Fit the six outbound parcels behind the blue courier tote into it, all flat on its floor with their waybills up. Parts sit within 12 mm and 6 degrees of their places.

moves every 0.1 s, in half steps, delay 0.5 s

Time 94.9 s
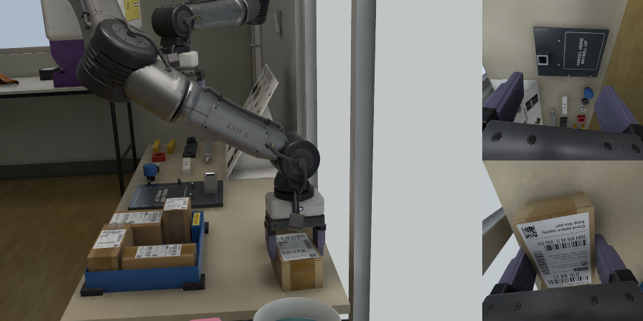C517 R515614474500600500401500487073e447523465 L457560569500600497401500512094e503507638

R500484500
R502462499
R500442500
R485424505500502500500
R468418512
R443428520500502500500
R424444528500504500500
R411466534500506500500
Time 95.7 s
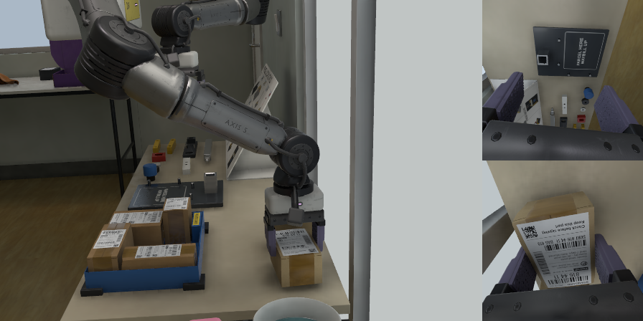C517 R515606475500600500401500487073e446519462 L457560569500600497401500512094e503507638

R406484538
R403496538501504502500
R403500538501506502500
R403500538501506502500
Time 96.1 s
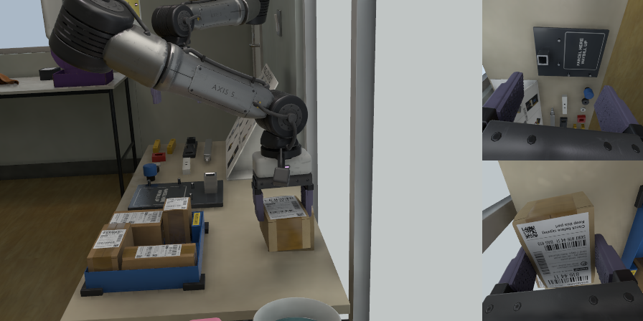C517 R504591479500600500401500490072e437505455 L457560569500600497401500512094e503507638

R405500537500504500500
R412502533500504500500
R425506530501504502500
R452510520
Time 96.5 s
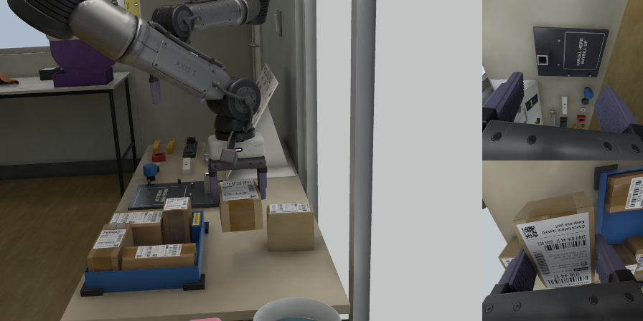C517 R483589487500600500400500494072e429493452 L457560569500600497401500512094e503507638

R475510511500502500500
R490506503
R497502500
hold
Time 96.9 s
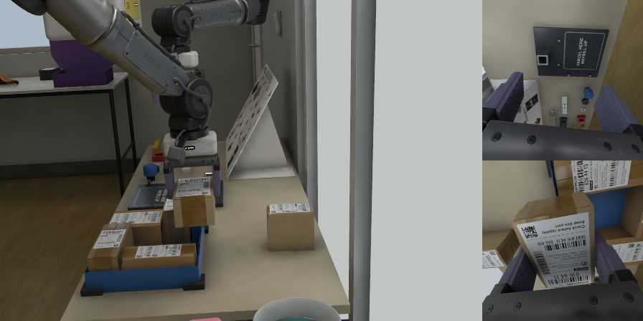C517 R466590493500600500400500496072e425487451 L457560569500600497401500512094e503507638

hold
hold
hold
R500500500
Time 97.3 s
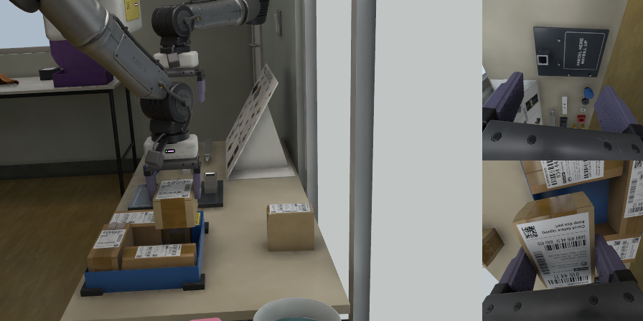C517 R461592496500600500400500498072e425487451 L457560569500600497401500512094e503507638

R500504500
R500510500
R500516500
R500520500
R500522500
R500522500
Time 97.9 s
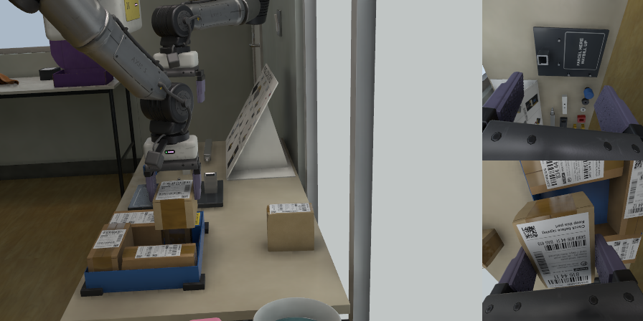C517 R461592496500600500400500498072e425488451 L457560569500600497401500512094e503507638

R500522500
R500522500
R500522500
R500522500
